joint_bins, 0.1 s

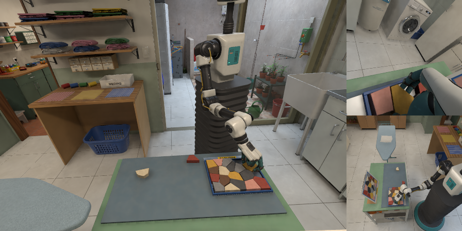R joints 14 1 88 14 -68 -21, 519 -203 41, -1 0 -100, 94 34 0, 47, tips 15 16 125, 24 78 126, 6 77 125, -10 43 56, -22 42 51. Torso joints 454. Base. Camera 923 -736 674, -82 29 -49, 36 93 -6

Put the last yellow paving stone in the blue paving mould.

128 128 128 128 128 128 130 128 124 128 128 132 128 128 131 128 128 128 128 128 128 128 128 128 128 128
